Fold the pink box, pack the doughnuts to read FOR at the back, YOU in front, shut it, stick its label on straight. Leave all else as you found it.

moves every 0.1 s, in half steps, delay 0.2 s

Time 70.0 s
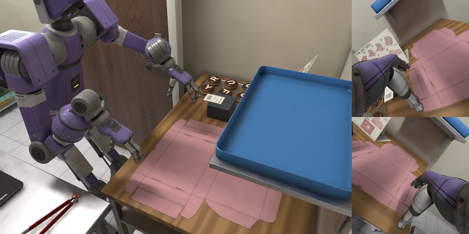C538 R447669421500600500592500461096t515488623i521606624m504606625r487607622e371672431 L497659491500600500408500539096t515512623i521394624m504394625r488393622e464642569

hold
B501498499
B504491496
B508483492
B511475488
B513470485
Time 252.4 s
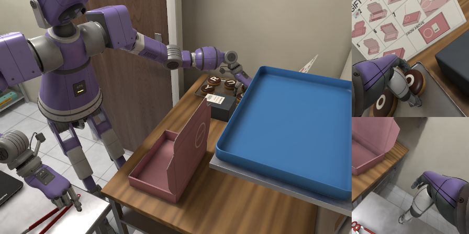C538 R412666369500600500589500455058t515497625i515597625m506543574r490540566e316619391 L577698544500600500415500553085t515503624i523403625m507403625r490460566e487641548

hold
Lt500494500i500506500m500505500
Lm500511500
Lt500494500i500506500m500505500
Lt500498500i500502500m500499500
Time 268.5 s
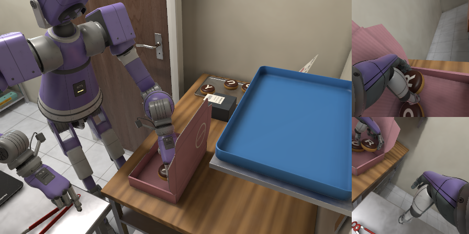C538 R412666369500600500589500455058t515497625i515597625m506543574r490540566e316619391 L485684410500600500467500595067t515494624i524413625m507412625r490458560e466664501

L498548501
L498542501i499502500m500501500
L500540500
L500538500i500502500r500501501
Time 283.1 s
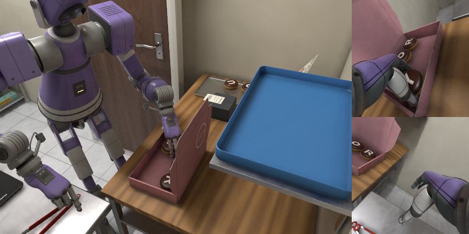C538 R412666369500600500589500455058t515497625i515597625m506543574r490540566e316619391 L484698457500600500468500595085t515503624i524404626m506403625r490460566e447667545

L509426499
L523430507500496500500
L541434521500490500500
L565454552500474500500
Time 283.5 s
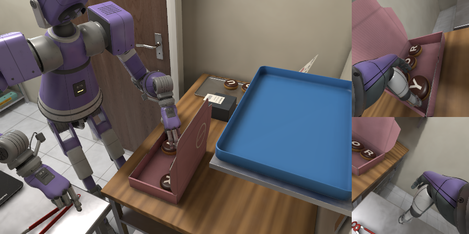C538 R412666369500600500589500455058t515497625i515597625m506543574r490540566e316619391 L486682457500600500467500594085t515503624i524403625m506403625r490460566e454667541

L584476582500460500500e498488534
L591492601500454500500e481490542
L591498606500454500500
L591500606500454500500
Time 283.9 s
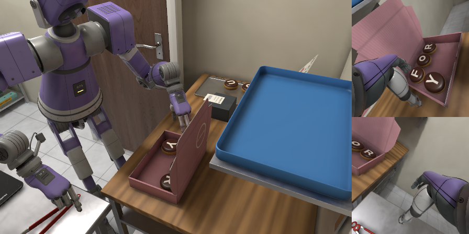C538 R412666369500600500589500455058t515497625i515597625m506543574r490540566e316619391 L502675472500600499445501584085t515503624i524403625m506403625r490460566e455664547

L589502602502454499500
L586502602502454499500
L585502600502456499500
L586500597502456499500e511494503
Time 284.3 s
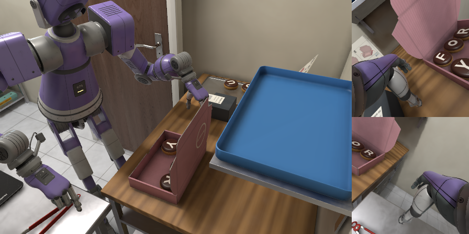C538 R412666369500600500589500455058t515497625i515597625m506543574r490540566e316619391 L518675491500600499424500564085t515503624i524403625m506403625r490460566e453662553

L587500599502456499500e520494497
L590500600502454499500
L589502598502456499500
L592500599502456499500
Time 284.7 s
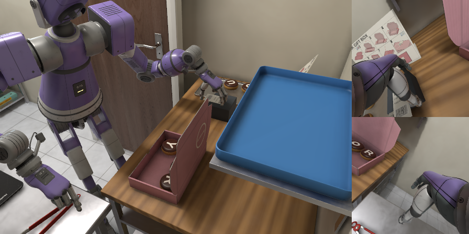C538 R412666369500600500589500455058t515497625i515597625m506543574r490540566e316619391 L538675514500600499406500534085t515503624i524403625m506403625r490460566e457660553

L590502597502456499500
L593500598502454499500
L594500599502454499500
L593500598502456499500
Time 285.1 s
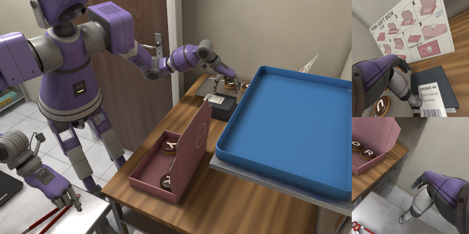C538 R412666369500600500589500455058t515497625i515597625m506543574r490540566e316619391 L555675531500600499400500507085t515503624i524403625m506403625r490460566e467656553

L593502598502454499500
L592506596502454499500
L591514594503456498500
L573534577503466498500
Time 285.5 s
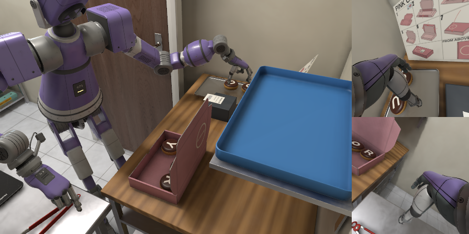C538 R412666369500600500589500455058t515497625i515597625m506543574r490540566e316619391 L574676552499600499403499474085t515503624i524403625m506403625r490460566e481646550

L551550553503476498500
L527540528
L511516510501496497500
hold
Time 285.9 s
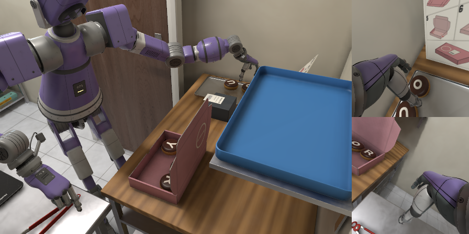C538 R412666369500600500589500455058t515497625i515597625m506543574r490540566e316619391 L587683566499600499412499453085t515503624i524403625m506403625r490460566e492636546

L502500499502500499500
hold
hold
hold
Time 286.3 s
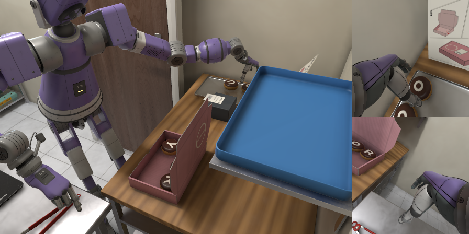C538 R412666369500600500589500455058t515497625i515597625m506543574r490540566e316619391 L588684566500600500412500453085t515503624i524403625m506403625r490460566e492636546

hold
L500524500
L502546499
L503558498
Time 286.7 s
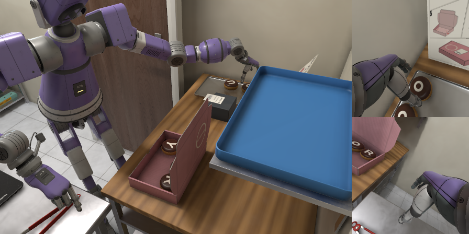C538 R412666369500600500589500455058t515497625i515597625m506543574r490540566e316619391 L588687566500600500412500453085t515503624i524403625m506403625r490460566e492636545

L503554498
L502548499
L502536499
L503518501
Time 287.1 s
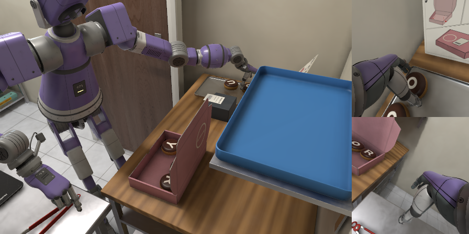C538 R412666369500600500589500455058t515497625i515597625m506543574r490540566e316619391 L589696566500600500412500453085t515503624i524403625m506403625r490460566e494634542

L500506500
hold
hold
Lt500497500i500504500m500502500
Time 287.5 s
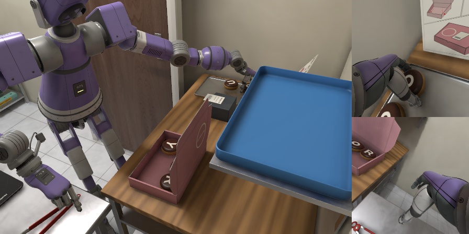C538 R412666369500600500589500455058t515497625i515597625m506543574r490540566e316619391 L589699566500600500412500453085t515503624i524403625m506403625r490460566e495633541

Lt500492500i500506500m500508500
Lt500490500i500506500m500510500
Lt500496500i500506501m500505500
Li500503501m500501500
Lt500495501r500500498
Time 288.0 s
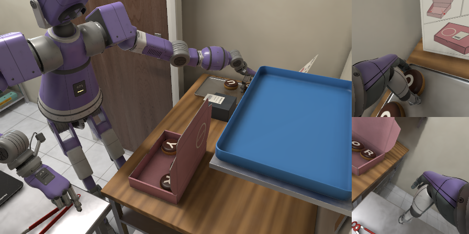C538 R412666369500600500589500455058t515497625i515597625m506543574r490540566e316619391 L589699566500600500412500453074t515498624i524409625m506409626r490460566e495633541

L500494500r500500497
L501470502t500494501i500503500m500502500r500500497
L500442500t500495500r500500497
L499422498
L495424496
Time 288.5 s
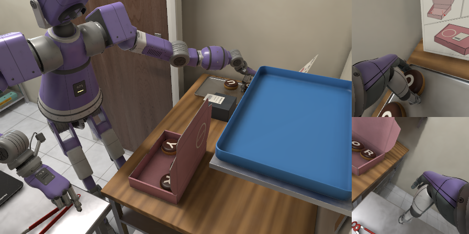C538 R412666369500600500589500455058t515497625i515597625m506543574r490540566e316619391 L589695566500600500412500453073t515497625i524409626m506408626r490460563e494635543

L486428485500508500500r500499498
L468440468500520500500
L444460443500540500500
L425482424499558503500
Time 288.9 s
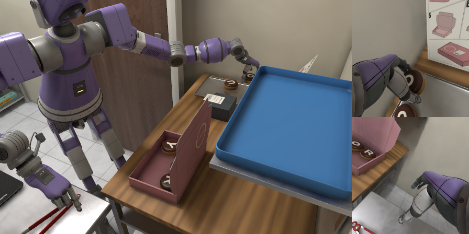C538 R412666369500600500589500455058t515497625i515597625m506543574r490540566e316619391 L587679564501600500410501456072t515497625i524410626m506409626r490459560e488639548

L413496413499566503500
L407500407498568501500
L406502405498568501500m500503499
L406502405498568501500
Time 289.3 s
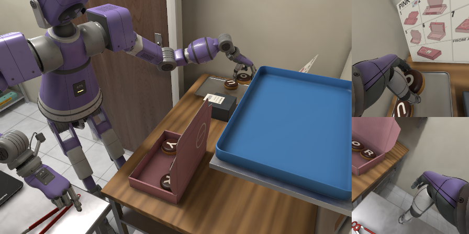C538 R412666369500600500589500455058t515497625i515597625m506543574r490540566e316619391 L571675548501600501400501495072t515496625i524410626m506409626r490459559e474650554

L406502405499568503500
L405502403499570503500
L408502404498568501500
L408502404498568501500e472512503
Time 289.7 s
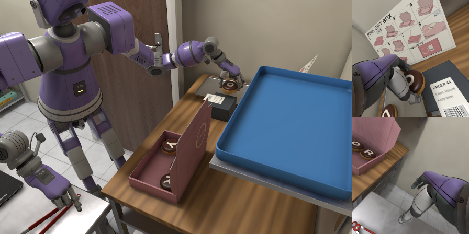C538 R412666369500600500589500455058t515497625i515597625m506543574r490540566e316619391 L551675528501600501409500542071t515496625i524410626m506410625r490459559e463654558

L407502402498568501500
L407502402499568503500
L407502402499568503500
L407500402498568501500
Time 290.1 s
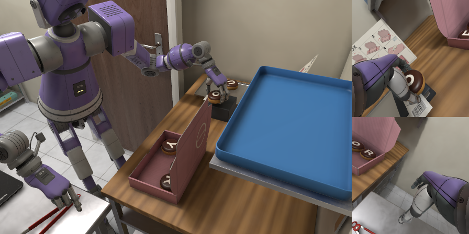C538 R412666369500600500589500455058t515497625i515597625m506543574r490540566e316619391 L532675509501600501439500579071t515496625i524411626m506410625r490459559e458656559

L410500400497568502500e519502486
L414500398499568503500e533502473
L417500396499568503500e543500464
L421500396498566501500e550500452
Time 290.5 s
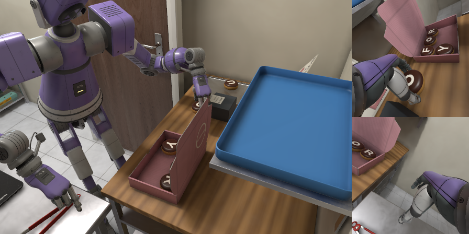C538 R412666369500600500589500455058t515497625i515597625m506543574r490540566e316619391 L510676486501600501490499599070t515496625i524411626m506410625r490459559e462656556

L423502390498568501500t500495500i499503500m500502501e556504435
L425500391498568501500e556506419
L424498389498568501500e551506400
L424500389498566501500i500503500e541508388
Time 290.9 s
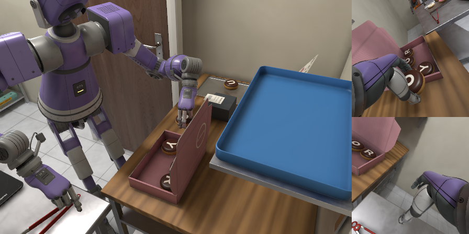C538 R412666369500600500589500455058t515497625i515597625m506543574r490540566e316619391 L496676467501600501531499595070t515495625i524411626m506410625r490459559e473656544

L430508398498562501500e527506387
L437518410498556501500e513506396
L451532429498542501500
L467542454498526501500
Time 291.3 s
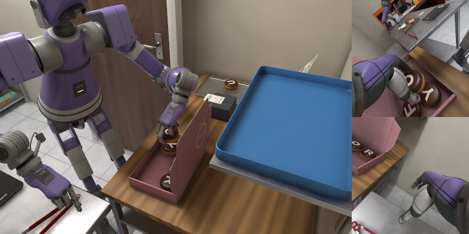C538 R412666369500600500589500455058t515497625i515597625m506543574r490540566e316619391 L481677446501600501571499571069t515495625i523411625m506410626r490459559e479658521

L484530477498514501500t500495500m500503499
hold
hold
hold
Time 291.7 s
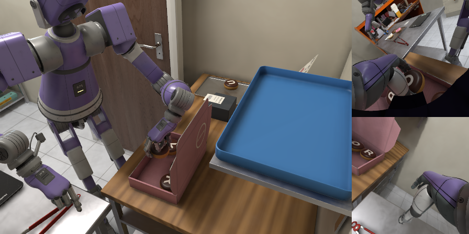C538 R412666369500600500589500455058t515497625i515597625m506543574r490540566e316619391 L475683437500600500582500557068t515495624i523412625m506411625r490459559e478659514

L501520502
L501540502
L501546502
L502542499
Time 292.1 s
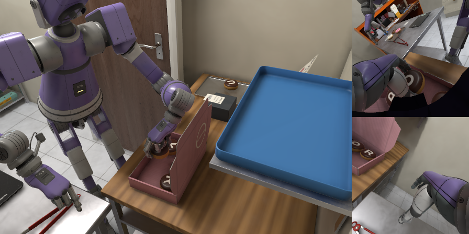C538 R412666369500600500589500455058t515497625i515597625m506543574r490540566e316619391 L475687437500600500582500557068t515494624i523412625m506411625r490459559e477659515

L500540500
L500538500
L501534502i500504500
L500526500
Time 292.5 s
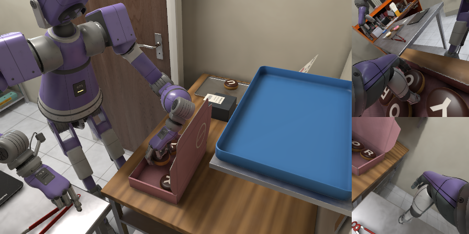C538 R412666369500600500589500455058t515497625i515597625m506543574r490540566e316619391 L475695437500600500582500557068t515494624i523412625m506411625r490459559e475661516

L500514500
L500504500
hold
hold
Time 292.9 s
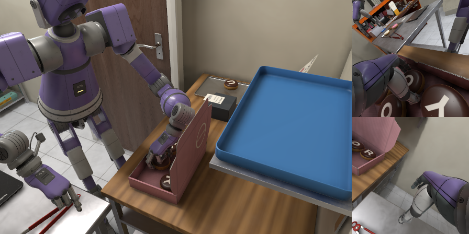C538 R412666369500600500589500455058t515497625i515597625m506543574r490540566e316619391 L475699437500600500582500557067t515494624i524413625m507412625r490459559e474661517

Lt500497500i500501500m500501500
Lt500501500i500499500m500500501
Lm500499500
Lt500502500i500498500m500498500
Lt500502500i500498500m500497499
Lt500503500i500497500m500497500
Lt500507500i500493500m500494500r500501502
Lr500501504
Lr500501505
Lr500500504
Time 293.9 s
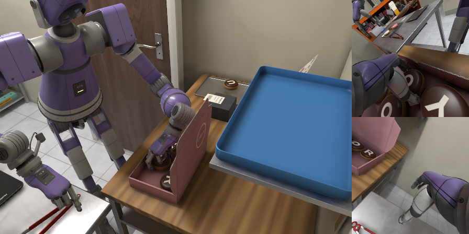C538 R412666369500600500589500455058t515497625i515597625m506543574r490540566e316619391 L475699438500600500582500557081t515501624i524406625m507405625r490459561e474661517

hold
L500498500
L500482500r500500501
L500456500
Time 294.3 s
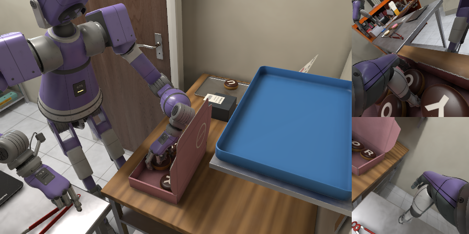C538 R412666369500600500589500455058t515497625i515597625m506543574r490540566e316619391 L475699438500600500582500557085t515503624i524404625m507404625r490460565e474661517

L500436500
L500430500
L504430507500498500500
L512432519500494500500
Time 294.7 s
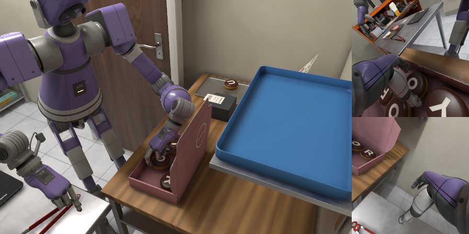C538 R412666369500600500589500455058t515497625i515597625m506543574r490540566e316619391 L475690438500600499582500557085t515503624i524404625m507404625r490460566e477659516

L523446537501480502500e509492530
L537464557501458502500e494500563
L546482575501442502500
L553492585500436500500
